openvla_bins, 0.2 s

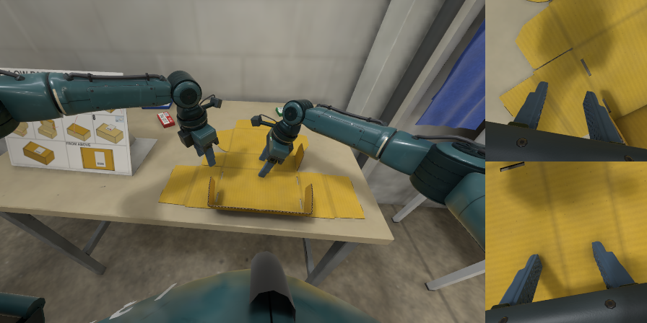R 65 12 626, -36 65 67, 9 -69 72, 64. L -106 -14 562, 8 66 75, 66 53 -53, 46. Base. Head 6 44. Camera 460, 0 -72 -69

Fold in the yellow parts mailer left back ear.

128 128 128 128 128 128 149 130 124 146 120 99 98 137 128 128 128 128 128
